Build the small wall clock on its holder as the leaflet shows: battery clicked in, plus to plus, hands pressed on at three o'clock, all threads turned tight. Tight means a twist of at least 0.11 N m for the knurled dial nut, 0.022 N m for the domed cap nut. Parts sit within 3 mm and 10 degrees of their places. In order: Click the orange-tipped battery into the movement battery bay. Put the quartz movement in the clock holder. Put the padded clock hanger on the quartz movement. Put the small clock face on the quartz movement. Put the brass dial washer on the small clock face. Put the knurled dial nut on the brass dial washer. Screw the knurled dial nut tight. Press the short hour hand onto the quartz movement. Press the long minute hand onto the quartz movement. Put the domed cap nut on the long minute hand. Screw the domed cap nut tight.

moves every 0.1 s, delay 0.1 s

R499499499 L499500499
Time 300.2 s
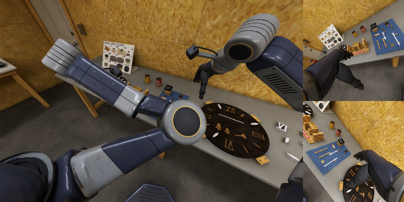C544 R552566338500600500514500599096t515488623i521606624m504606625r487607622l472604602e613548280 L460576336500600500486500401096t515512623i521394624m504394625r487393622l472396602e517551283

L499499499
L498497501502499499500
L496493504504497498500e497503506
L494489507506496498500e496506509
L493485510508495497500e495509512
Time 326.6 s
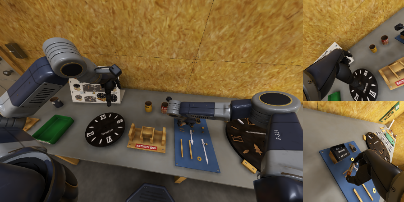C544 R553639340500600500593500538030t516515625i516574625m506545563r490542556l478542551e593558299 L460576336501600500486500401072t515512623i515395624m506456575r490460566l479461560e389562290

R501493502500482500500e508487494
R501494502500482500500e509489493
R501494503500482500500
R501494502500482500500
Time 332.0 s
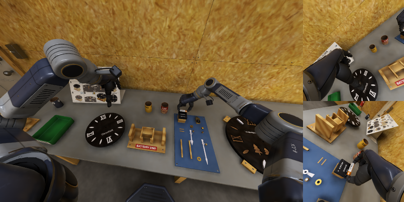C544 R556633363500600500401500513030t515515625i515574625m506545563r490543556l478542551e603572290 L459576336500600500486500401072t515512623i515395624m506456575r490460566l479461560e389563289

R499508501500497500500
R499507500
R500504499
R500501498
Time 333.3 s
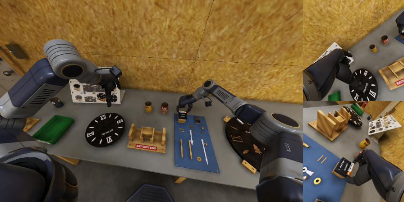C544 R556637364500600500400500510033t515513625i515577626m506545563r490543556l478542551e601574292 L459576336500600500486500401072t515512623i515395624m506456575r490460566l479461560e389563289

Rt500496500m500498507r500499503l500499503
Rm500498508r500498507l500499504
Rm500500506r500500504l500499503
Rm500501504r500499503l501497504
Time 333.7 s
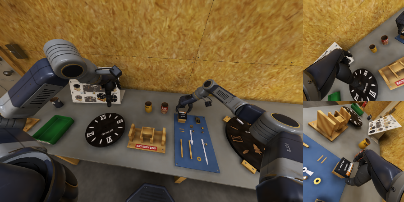C544 R556637364500600500400500510042t515507625i515585626m506543569r490542560l478541554e601574292 L459576336500600500486500401072t515512623i515395624m506456575r490460566l479461560e389563289

Rm500501503r500500502l501498503
Rl501500504
Rr500500502l500500502
Rr500500502l500500501
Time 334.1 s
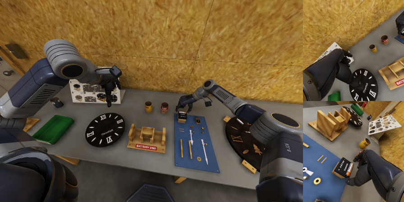C544 R556637364500600500400500510042t515507625i515586626m506544574r490541564l479539559e601574292 L459576336500600500486500401072t515512623i515395624m506456575r490460566l479461560e389563289

Rt499501500i500499500r500499502l500500501
R501495498t499510500i500490500
R502489497500500499500t500511500i500489500
R502489497t500510500i500489500
R501493498t500509500i500488500
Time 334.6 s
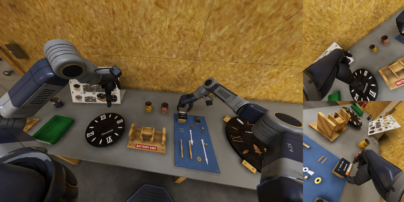C544 R556634364501600500400501510029t515516625i515577626m506544574r490540566l479539560e602573291 L459576336500600500486500401072t515512623i515395624m506456575r490460566l479461560e389563289

Rt500509500i500494500
Rt500508500i500494500
Rt501503499i501493499l500500499
R500500498t500501500i500497500
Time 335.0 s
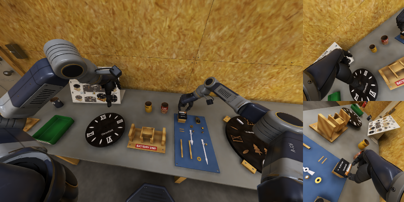C544 R556633364501600500400501510016t515525625i515568626m506544574r490540566l479539560e602572291 L459576336500600500486500401072t515512623i515395624m506456575r490460566l479461560e389563289

R500501498t500501500
R500502498
R500502499l500500501
R500502499t500501500
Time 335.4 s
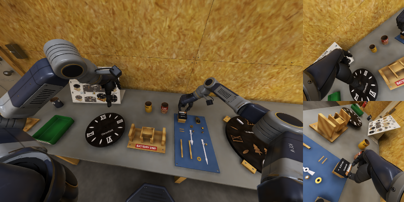C544 R556634364501600500400501510013t515527625i515566626m506544574r490540566l478539559e602572291 L459576336500600500486500401072t515512623i515395624m506456575r490460566l479461560e389563289

R500502499
R500502499
R500503498
R500504498
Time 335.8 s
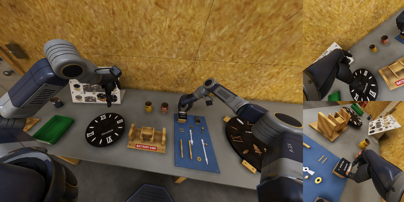C544 R556635364501600500400501510013t515527625i515566626m506544574r490540566l478539560e602573291 L459576336500600500486500401072t515512623i515395624m506456575r490460566l479461560e389563289

R501504499
R501504499
R501505499
R501507499e498500501
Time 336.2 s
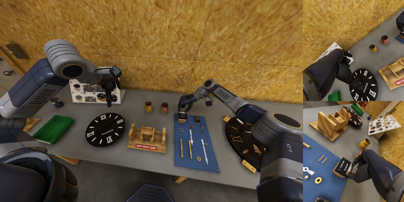C544 R556636364500600500400500510013t515527625i515566626m506544574r490540566l478539560e602574292 L460576337501600500486500401072t515512623i515395624m506456575r490460566l479461560e389563290

R501507499i500501499
R501506499
R501506498
R501507498
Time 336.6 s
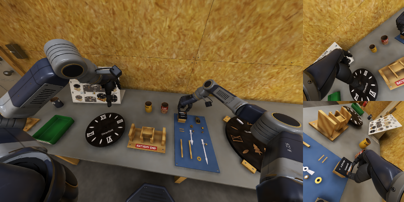C544 R556637364501600500400501510013t515527624i515566625m506544574r490540566l478539560e602573292 L460576337501600500486500401072t515512623i515395624m506456575r490460566l479461560e389563290

R501508498t500503499
R501509499t501507498i501495499m500500498r500500498l501500498
Rt501512497i501491498m500500497r500500497
Rt501515496i502488497l501501497
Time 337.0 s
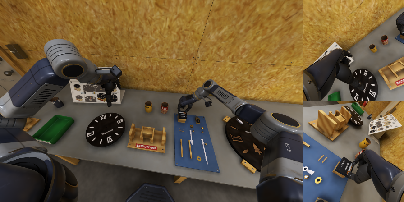C544 R557637365501600501401501510013t515527624i515566624m506544573r490540565l479539559e602574293 L460576337501600500486500401072t515512623i515395624m506456575r490460566l479461560e390563290

R501505498m500500497r500500497l501500497
R503499498t500507498m500500497r500500497
R503492498t499488504i498508503m500500503r500500502l500500502
R501485498t499486504m500499504r500500502
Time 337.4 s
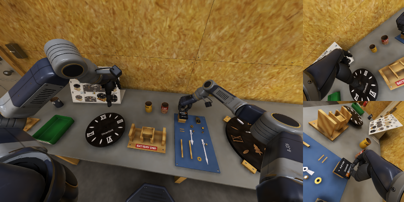C544 R556637364501600500400501510000t516541620i517556622m506544570r490540562l479539556e602574291 L460576337501600500486500401072t515512623i515395624m506456575r490460566l479461560e390563289

R500484497
Rm500500502r500500502l500500502
R500497499
hold
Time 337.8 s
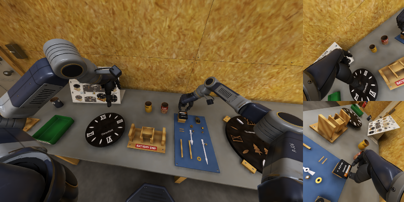C544 R556633364501600500400501510012t515528624i515566625m506543574r490540565l479539559e603571291 L459576336500600500486500401072t515512623i515395624m506456575r490460566l479461560e389562290

hold
R500499499
R500497499500500501500
L500499498
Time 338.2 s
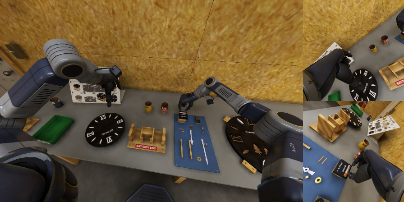C544 R556633364500600500400500510013t515527624i515566625m507543575r490540566l479539560e603571291 L459576336500600500486500401072t515512623i515395624m506456575r490460566l479461560e389562289

hold
hold
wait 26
R500500496500501500500t500498500i500502500
R500501494t500489500i500510500
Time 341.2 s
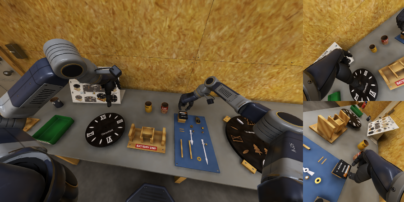C544 R556632364500600500400500510013t515527624i515566625m507543575r490540566l479539560e602571291 L459576336500600500486500401072t515512623i515395624m506456575r490460566l479461560e389562289

R500501494500501500500t500481500i500519500
R501501494t500479500i500521500
R501501494500501500500t500485500
R500501494
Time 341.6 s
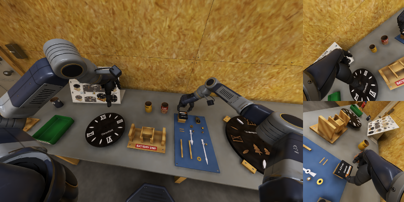C544 R556633362500600500401500511037t515511625i515583626m506543575r490540566l479539560e605572289 L459576336500600500486500401072t515512623i515395624m506456575r490460566l479461560e389562289

R500501495500501500500
R500501496
R500501496
hold
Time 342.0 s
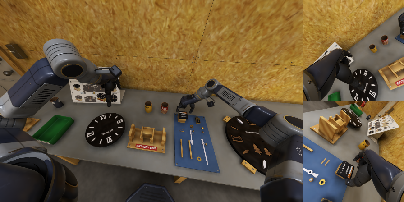C544 R556633360500600500401500513048t515503625i515590626m506543575r490540566l479539560e606572288 L459576336500600500486500401072t515512623i515395624m506456575r490460566l479461560e389562289

hold
hold
R500504498
R500510498
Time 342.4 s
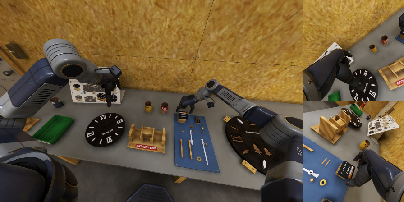C544 R556634360500600500401500513048t515503625i515590626m506543575r490540566l479539560e606573288 L459576336500600500486500401072t515512623i515395624m506456575r490460566l479461560e389562289

R501513499
R501512499501501499500
R500509499
R500505499500500500500
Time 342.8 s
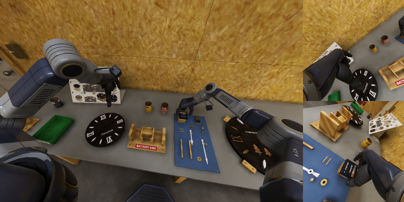C544 R557639360501600500401501513048t515503625i515590626m506543575r490540566l479539560e606575287 L459576336500600500486500401072t515512623i515395624m506456575r490460566l479461560e389562289

R500502499
hold
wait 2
Rt500504500i500496500
hold
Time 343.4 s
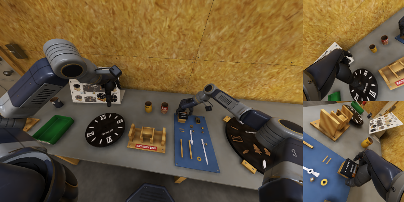C544 R557641360500600500401500513048t515503625i515590626m506543575r490540566l479539560e605576287 L459576336500600500486500401072t515512623i515395624m506456575r490460566l479461560e389562289

Rt500504500i500496500
Rt500504500i500496500
Rt500504500i500496500
Ri500495500
Rt500503500i500495500
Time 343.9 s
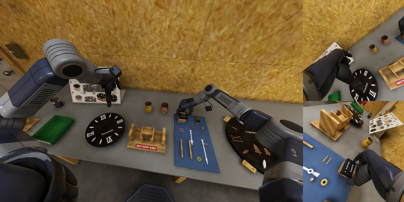C544 R557640360500600500401500513040t515509625i515584626m506543575r490540566l479539560e606576287 L459576336500600500486500401072t515512623i515395624m506456575r490460566l479461560e389562289

Rt500503500i500495500
Rt500503500i500495500
Rt500500499i500499500
Rt500506499i501493499m500500498r500501499l500500499
Rt500512499i501487498m500500497r500500497l500500497
Rt501516499i502484498m500500497l501500497
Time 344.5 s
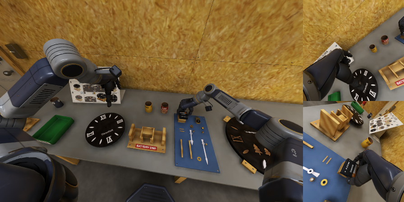C544 R557641360500600500401500513035t515512624i515579625m506543574r491540565l479539559e606576287 L459576336500600500486500401072t515512623i515395624m506456575r490460566l479461560e389562289

Rm500500497r500500497
Rt501517498i502483497m500500497r500500497l501501497
Rm500500497
Ri501482497m500500497r499500497
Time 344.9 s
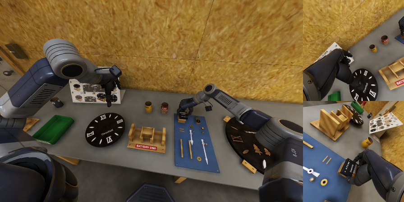C544 R557640360500600500401500513033t515513624i516578625m506543570r491540561l479540556e606576287 L459576336500600500486500401072t515512623i515395624m506456575r490460566l479461560e389562289

Rm500500497r499500497l500500498
hold
R500498499m500500497r500501498l500500498 Lt500495502i500510502
R499496499 L501500498501500499500t500488502
R498493498e500493502 L501500498501501498500t500489501i500509501
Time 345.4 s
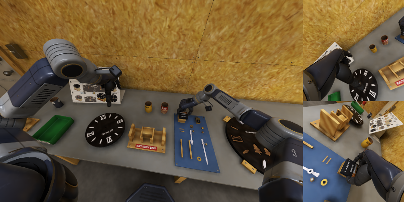C544 R557640360500600500401500513033t515513624i515578625m507543566r490540558l479540553e606576288 L459576336500600500486500401070t515512623i515396624m506456575r490460566l479461560e389562289

R498490498m500501498r500501499l500501499 L500499498501501498500t500495500i500505500
R498489499 L500499498501501498500t500498500i500503500
R498488498 L501500498501501498500t500497500i500505500m500500499
R499487499m500501499r500501499l500501499 L501501498502501498500t500499500i500501500
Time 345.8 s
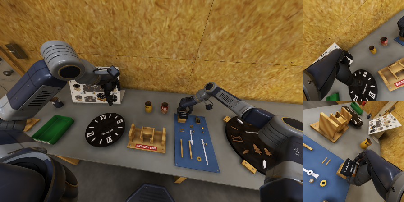C544 R556637360500600500401500513034t515513624i515578625m507544563r490541557l478541552e606574288 L460576336503600502485502401055t515502624i515407625m506456575r490460566l479461560e389564288

R500486499 L501500498502501498500t500496500i500504500
R499485498 L501500498502501497500t500499500i500498500
R500483498 L501500498502501497500
R500479499 L501500497502501497500i500498500
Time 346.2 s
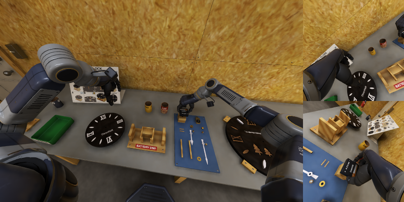C544 R555631360500600500401500513034t515513624i515578625m506545563r490542556l478542551e607571287 L460577336507600504484505402050t515498625i515410625m506456574r490460566l479461560e388567287

R499472499499501501500e500485502 L501500497502502496500
R498468497497502502500e500481502 L502500498502502496500
R494472495494506504500 L502501497502502495500
R490479494490510506500 L502502496503503493500
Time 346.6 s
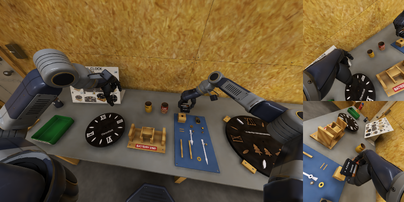C544 R555620359499600498401499515034t515513624i515578625m506545563r490542556l478542551e608565288 L461577336512599507482509402051t515498625i515408625m506456574r490460566l479461560e387572285

R489485493488511507500 L503501496505504492500
R489490493488511507500 L503502496506504491500
R489492493488511507500 L504503496506505489500
R490492493488511507500 L504503496506505488500
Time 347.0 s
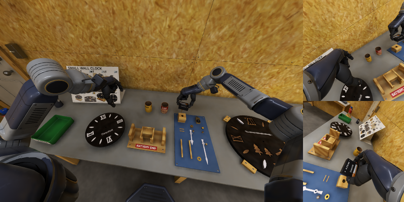C544 R550613356488598483405494531034t515513624i515578625m506545563r490542556l478542551e608564288 L463577335525596512478518404051t515498625i515408625m506456574r490460566l479461560e387582279

R490491492488511507500 L504502496507505488500
R490492492488511507500 L504502496507505489500e511536478
R489492492489511507500 L504503495507505489500e513534476
R489492492489511507500 L504504495506505488500
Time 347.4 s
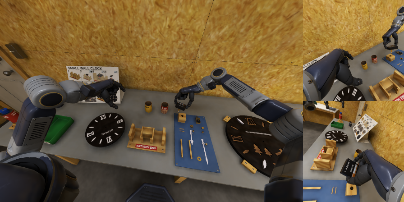C544 R545609353474591468412491548034t515513624i515578625m506545563r490542556l478542551e609565287 L465579334542589519475532409051t515498625i515408625m506456574r490460566l479461560e391598270

R489492492488511508500e504503495 L504504496506505488500
R490492493488512508500e505500495 L504503496507505489500
R490493492488511507500e505503494 L505503496507505489500
R490492491488511507500 L505504496506505488500
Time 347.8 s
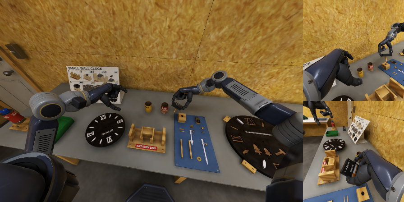C544 R539605350458581459423492564034t515513624i515578625m506545563r490542556l478542551e611566284 L467580333558578524475545414051t515498625i515408625m506456574r490460566l479461560e400613260

R489492492489511507500e506510491 L504504496506505488500
R490493492489511507500e505513492 L504504496506505489500
R490493491488511507500e506511490 L504503497506505489500
R490492491488511507500 L504504497507505489500
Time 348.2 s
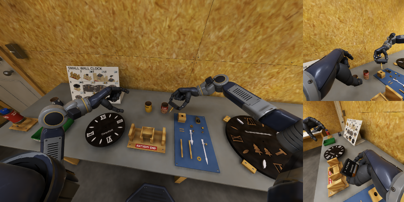C544 R534602346443568454435498576034t515513624i515578625m506545563r490542556l478542551e614570281 L470581332573564525478557421051t515498625i515408625m506456574r490460566l479461560e414626252

R489492491488511507500 L505504496507505488500
R489492491488512507500 L505503496506505488500
R489493491488512507500e506508489 L504504497506505489500
R489493491489511508500e505513488 L504504497507505489500
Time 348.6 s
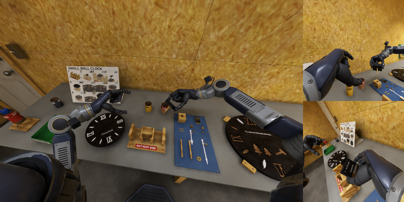C544 R528598343428552454450507586034t515513624i515578625m506545563r490542556l478542551e617572276 L472582331585547525483569429051t515498625i515408625m506456574r490460566l479461560e430633247

R489493491489511508500e505509489 L504504497507505489500
R488492491488511507500e505502491 L505504497506506489500
R488493490488511507500 L505504497506506489500
R488493490488511507500 L505505496506505488500
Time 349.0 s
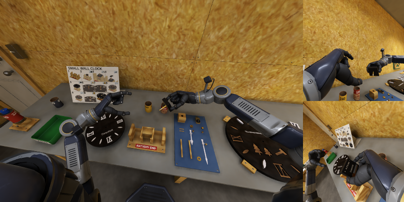C544 R523595340416535459464518591034t515513624i515578625m506545563r490542556l478542551e619575271 L474583330593529522490578438051t515498625i515408625m506456574r490460566l479461560e443635245

R489493490488511507500 L505505496506505488500
R489492490489511507500 L505504497506505489500
R488492490489511507500 L508503498506504491500
R488493490489510506500 L512503499505504492500
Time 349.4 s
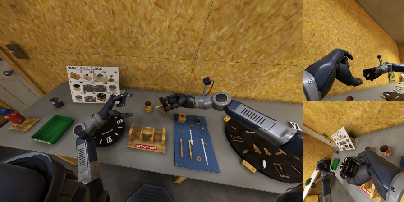C544 R518591336407519470477532592034t515513624i515578625m506545563r490542556l478542551e622574267 L477585329598510517500584446051t515498625i515408625m506456574r490460566l479461560e452636244

R489494491490509506500e503494496 L517502500503503494500
R491494492491508505500e502495497 L521501501502502496500
R493495493493507504500e502489499 L521500501
R494496495495506503500 L517500500
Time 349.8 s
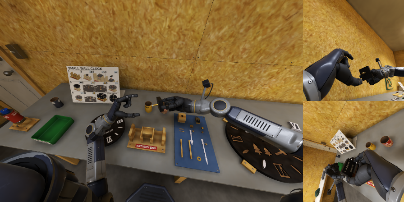C544 R513588333402507481486544588034t515513624i515578625m506545563r490542556l478542551e623570265 L485586329599500513506587451051t515498625i515408625m506456574r490460566l479461560e455636243

R495497496496504503500 L512500500
R496498496497502502500 L508499500
R498499498498501501500
hold
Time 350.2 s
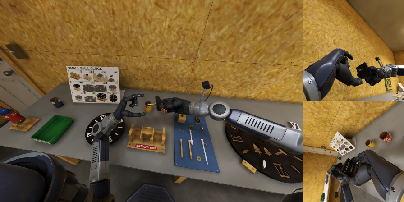C544 R511587332401501488490550586034t515513624i515578625m506545563r490542556l478542551e624566265 L491586330599500512506587451051t515498625i515408625m506456574r490460566l479461560e455636243

R499499499
hold
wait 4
R498500499 L499500499
hold
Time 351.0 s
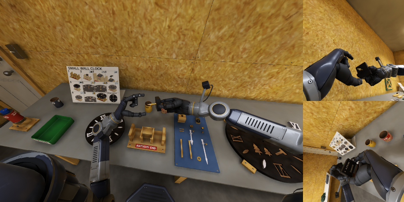C544 R511586332401501488490550586034t515513624i515578625m506545563r490542556l478542551e624565265 L491585330599500512506587451051t515498625i515408625m506456574r490460566l479461560e455636243

hold
L499500498
hold
L505500499
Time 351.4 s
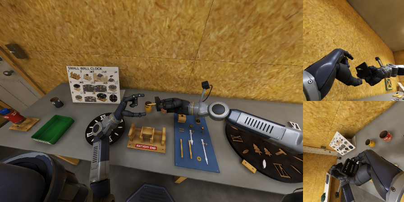C544 R511587332401501488490550586034t515513624i515578625m506545563r490542556l478542551e624565265 L491586330599500512506587451051t515498625i515408625m506456574r490460566l479461560e455636242

L514501501500500498500
L521501503
R500499499 L524501503500500498500
L523500502
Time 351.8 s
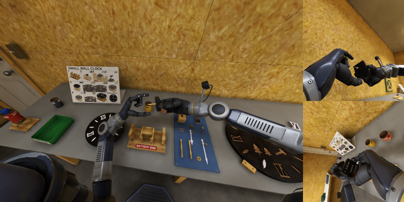C544 R511587332401501488490550586034t515513624i515578625m506545563r490542556l478542551e624565265 L497586331599498512508587451051t515498625i515408625m506456574r490460566l479461560e455636242

L519499501
L514499500
L509499500
L505499499
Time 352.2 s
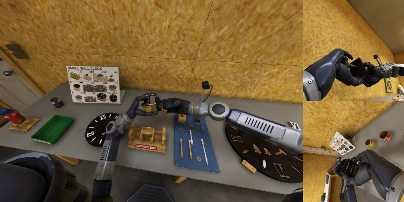C544 R511587332401501488490550586034t515513624i515578625m506545563r490542556l478542551e624565265 L505586332599497512509586450051t515498625i515408625m506456574r490460566l479461560e452636243

hold
hold
hold
Lt500496500i500505500
hold
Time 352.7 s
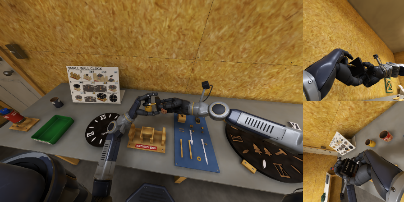C544 R511587332401501488490550586034t515513624i515578625m506545563r490542556l478542551e624565265 L506586333599497512509586450051t515498625i515408625m506456574r490460566l479461560e451636243

L499500499
Lt500496500i500505500
Li500505500
Lt500496500
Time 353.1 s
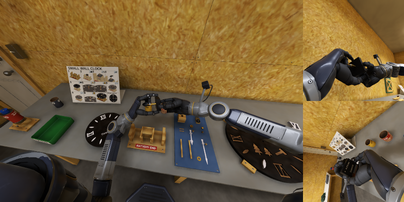C544 R511587332401501488490550586034t515513624i515578625m506545563r490542556l478542551e624565265 L506586333599497512509586450043t516494625i515415625m506456574r490460566l479461560e451636243

Li500505500
Lt500497500i500505500
Lt500497500i500505500
Lt500497500i500499500
Lt500496500
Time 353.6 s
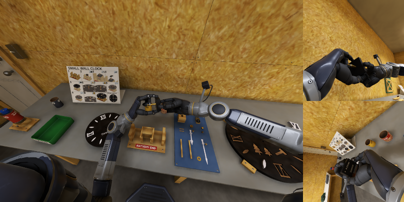C544 R511587332401501488490550586034t515513624i515578625m506545563r490542556l478542551e624565265 L506586333599497512509586450036t515489625i515420626m506456574r490460566l479461560e451636243

hold
Lt500501500
Lt500496500i500506500r500500499l500500499
Lt500489499i501513499m500500497r500500497l500500498
Lt501482497i502519497l501500497
Lm500500497r500500497
Lt501482497i501519497m500500497r500500497l501499497
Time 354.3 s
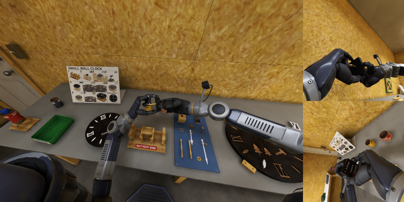C544 R511587332401501488490550586034t515513624i515578625m506545563r490542556l478542551e624565265 L506586333599497512509586450033t515486624i516421625m506456571r490460564l479461558e451636243

Li501518497m500500497r500500497
Lm500500497r500500497l500500498
Lm500500497r500500497l500500498
Rt501511499i501489499r500501500
Rt500503500i500497500r500501500 Lm500500497r500499497l500499498
Rt500499500i500501500r500499500
Rt500497500i500502500r500499500 Lm500500497l500499498
Rt500496500i500503500
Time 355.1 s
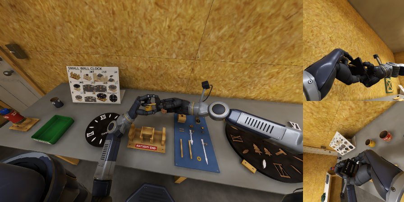C544 R511587332401501488490550586036t514511624i514580625m506545563r490542556l478542551e624565265 L506586333599497512509586451033t515486624i515421625m506456565r491459557l479460553e451636243

Rt500495500i500506500m500500501r500500501l500500501 Lm500499498r499499499l500499499
Rt500492500i500511500m500499505r500500503l500498504
Rm500498507r500499503l500499503
Ri501505500m500498508r500499507l501498505 Lr500498499
Rm500500506l500500503
